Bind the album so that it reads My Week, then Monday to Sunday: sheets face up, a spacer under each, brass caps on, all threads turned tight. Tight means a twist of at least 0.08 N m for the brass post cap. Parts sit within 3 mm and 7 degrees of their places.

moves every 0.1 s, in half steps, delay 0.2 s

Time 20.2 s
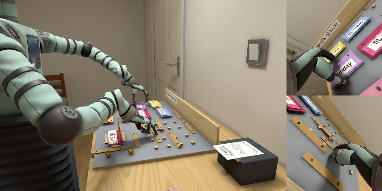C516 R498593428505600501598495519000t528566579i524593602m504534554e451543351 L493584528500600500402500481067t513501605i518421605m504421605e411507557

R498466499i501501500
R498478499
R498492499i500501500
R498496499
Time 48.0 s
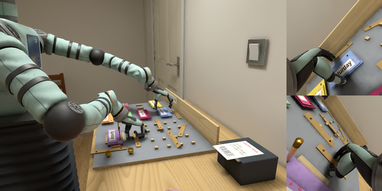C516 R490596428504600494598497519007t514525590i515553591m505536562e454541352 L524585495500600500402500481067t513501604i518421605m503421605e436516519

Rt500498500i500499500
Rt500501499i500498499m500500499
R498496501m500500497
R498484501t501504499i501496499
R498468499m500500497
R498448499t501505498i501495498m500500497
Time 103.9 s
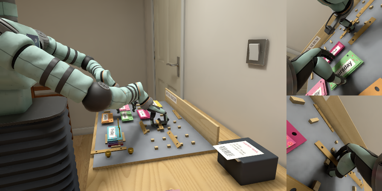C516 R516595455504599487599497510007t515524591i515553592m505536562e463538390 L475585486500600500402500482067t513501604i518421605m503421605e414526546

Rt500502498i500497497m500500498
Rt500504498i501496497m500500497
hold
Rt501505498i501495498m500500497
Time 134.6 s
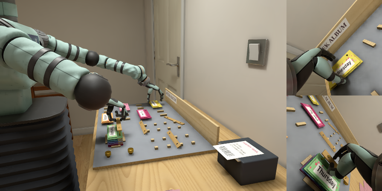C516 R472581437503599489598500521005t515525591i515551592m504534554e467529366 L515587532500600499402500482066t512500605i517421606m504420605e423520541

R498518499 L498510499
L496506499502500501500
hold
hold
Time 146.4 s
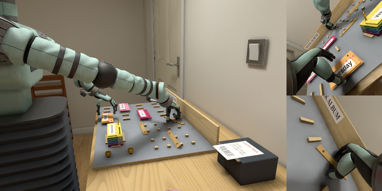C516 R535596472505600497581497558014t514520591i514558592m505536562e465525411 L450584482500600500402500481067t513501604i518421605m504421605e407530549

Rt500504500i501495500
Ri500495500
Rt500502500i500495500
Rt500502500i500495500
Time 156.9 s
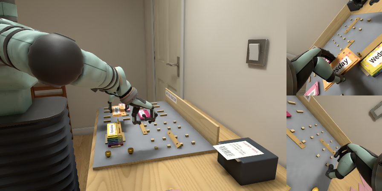C516 R503571409500600500598500520015t514520591i515559592m505536562e461504335 L473573457499600500402500481055t513495604i518428605m504427605e429528525

L528502467
L510500488
R497496503
L497498503
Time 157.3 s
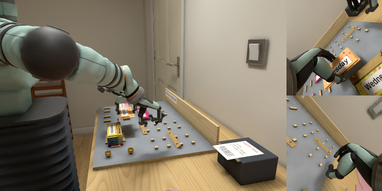C516 R505571407500600500598500520015t514520591i515559592m505536562e460503334 L480572449500600500402500481055t513495604i518428605m504427605e433527516

hold
hold
hold
L497498503
hold
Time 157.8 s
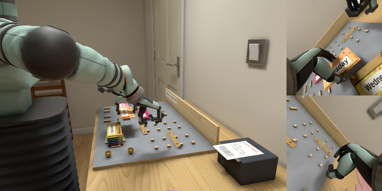C516 R505571407500600500598500520015t514520591i515559592m505536562e460503334 L480572449500600500402500481055t513495604i518428605m504427605e433527516

hold
hold
hold
Rt500500501i499501501m500500501
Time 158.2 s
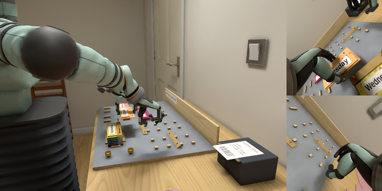C516 R505571407500600500598500520015t514520591i515559592m505536562e460503334 L479573449500600500402500481055t513495604i518428605m504427605e432527516

Rt500495507i499507508m499501510
Rt500484513i501518513m499509527
Rt500476511i504522510m499533539
Rt500475505i504519504m501550532
Rt498484501i505510501m501539516
Ri503504500m501523502
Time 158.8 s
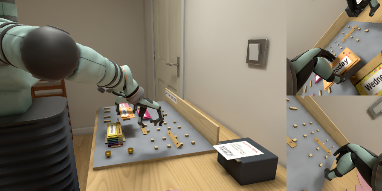C516 R505571407500600500598500520053t514501604i516580605m504554598e460503334 L479573449500600500402500481055t513495604i518428605m504427605e432527516

Ri502503499m501511499
Lt501494500
L487496486
Rt500499500m500501500 L469498458
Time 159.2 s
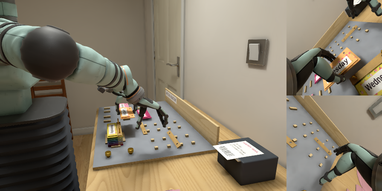C516 R505571407500600500598500520080t513490603i520587605m506589605e460503334 L479573449500600500402500481055t513495604i518428605m504427605e432527516

L458498438498500499500
L457498433498500501500
L462500443
L472502461e502504463
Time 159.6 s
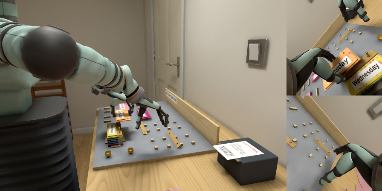C516 R505571407500600500598500520080t512489603i520587605m506590605e460503334 L473573439500600499402500481055t513495604i518428605m504427605e433531507

L482504476
L489502488498500499500
L492502498
L496504501
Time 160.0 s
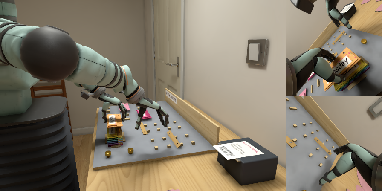C516 R505571407500600500598500520080t512489603i520587605m506590605e460503335 L468574431499600499402499481055t513495604i518428605m504427605e433532501

L498504501
L498504501
L498504501
L498504501
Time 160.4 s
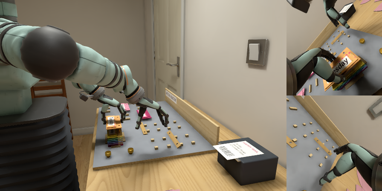C516 R505571407500600500598500520080t512489603i520587605m506590605e460503335 L468575431500600499402499481055t513495604i518428605m504427605e433532501

L498504501
hold
hold
hold
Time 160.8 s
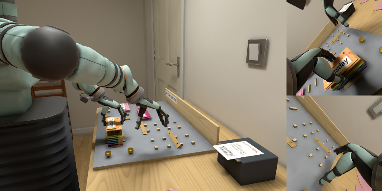C516 R505571407500600500598500520080t512489603i520587605m506590605e460503335 L468577431499600499402499481055t513495604i518428605m504427605e432533501

L498506501
L498514501
L498518501
L498518501
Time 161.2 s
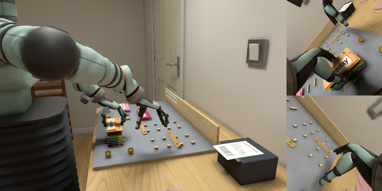C516 R505571407500600500598500520080t512489603i520587605m506590605e460503335 L468579431499600499402499481055t513495604i518428605m504427605e432534501

L498510501
hold
hold
hold
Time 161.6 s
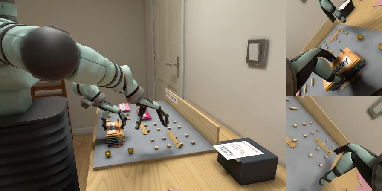C516 R505571407500600500598500520080t512489603i520587605m506590605e460503335 L468582431499600499402499481055t513495604i518428605m504427605e431535501

R505502506t500505501i500495500m500494500 Lt500497500i500502500m500501500
R512506510t500511501i500489500m500489500 Lt500499500i500500501m500501500
R513508512t500513501i500490500m500488500 Lt500501500i500499500m500499500
R513508512t500513500i500494499m500488500 Lt500502500i500498500m500498500
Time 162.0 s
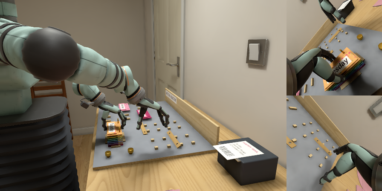C516 R507572408500600500598500520071t513497604i520578607m506582605e461504336 L468582431499600499402499481056t513495604i518427606m504427605e431535501

R519510512t500512500i500493499m500488500 Lt500503500i500498500m500497500
R523512515t500512500i500490500m500488500 L498494501t500503500i500497500m500497500
R524514517t500513500i500489500m500488500 L497476503t500505500i500495500m500496500
R526516518t500506500i501492500m500496500 L497454510t500503500
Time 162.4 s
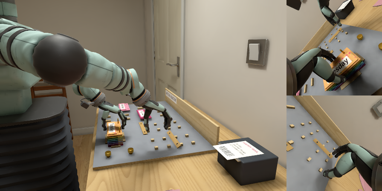C516 R512576411499600500598501520044t513511605i520569606m506567605e463507339 L468581431499600499402499481062t513498604i518424606m504424605e431534501

R528516518t500504500i500499500m500498500 L499444531i500498500e510478530
R530516519501502498500t500499500i500498500m500498500 L500446558m500499500e507476554
R529516521t500499500m500499500 L498468580e493486573
R527516520t500504499i500495499m500497499 L498492595e481492586
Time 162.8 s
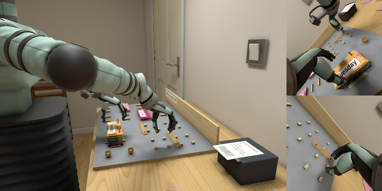C516 R518580414500600500598500519035t513516605i520564606m506563605e466511345 L468571437500600498402499481067t513501604i518421606m504421605e433531508

R526514518t500502500i500497500m500498500 L498508599
R523512515t500502500 L498514599
R519512514500502500500t500506500i500497500m500497500 L498516599502500501500
R518510511t500501500i500499500m500499500 L499516598
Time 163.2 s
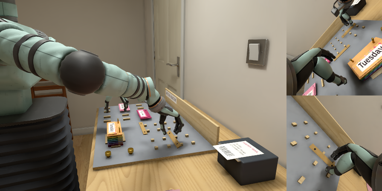C516 R525584418500600500598500519030t513518604i520560605m505561605e468514351 L468572459500600498402499481067t513501604i518421606m504421605e426530528

R510504507 L499516598e453480578
L498516599e450474573
L496516599e445476567
L497516597e443474561
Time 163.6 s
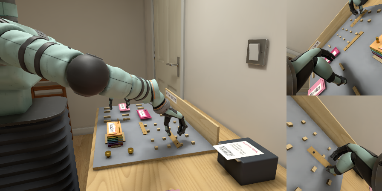C516 R528586420499600500598500518027t513519604i520559605m505560605e469516354 L468576481500600499402499482067t513501604i518421606m504421605e415526546

L499516598502500499500e443474552
L499516598e445472547
L499516598e449472541
L499516596e453472534
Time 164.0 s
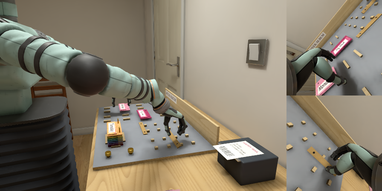C516 R527585420500600500598500518028t513519604i520559605m505560605e469516354 L468581506500600500402500482067t513501604i518421606m504421605e402520558

L498514587
L498510570
L499504539
L499498512
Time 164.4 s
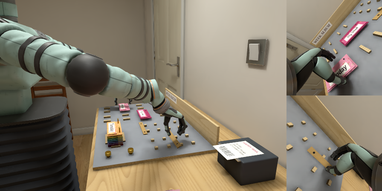C516 R527585420500600500598500518028t513519604i520559605m505560605e469516354 L468584522500600500402500482067t513501604i518421606m504421605e393514565

hold
hold
hold
hold
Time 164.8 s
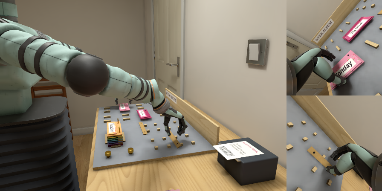C516 R527585420500600500598500518028t513519604i520559605m505560605e469516354 L468584524500600500402500482067t513501604i518421606m504421605e392514565

L499498498
hold
R498498499 L499496498
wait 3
R498510499
R498522499
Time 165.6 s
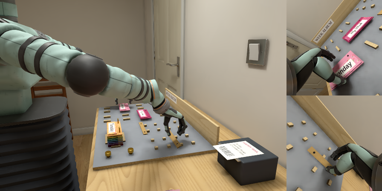C516 R527586420500600500598500518028t513519604i520559605m505560605e469516354 L468584523500600500402500482067t513501604i518421606m504421605e392514565

R499522498
R499518498
R498512499
R498506499
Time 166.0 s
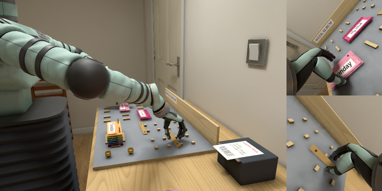C516 R527591420500600500598500518028t513519604i520559605m505560605e469519356 L468584523500600500402500482067t513501604i518421606m504421605e392514565

hold
hold
hold
Rt500504500i500495500m500495500
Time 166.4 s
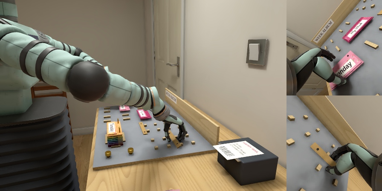C516 R527592420500600500598500518028t513519604i520559605m505560605e469519356 L468584523500600500402500482067t513501604i518421606m504421605e392514565

hold
Rt500504500i500495500m500495500
Rt500504500i500495500m500495500
Rt500504500i500495500m500495500
Rt500504500i500494500m500495500
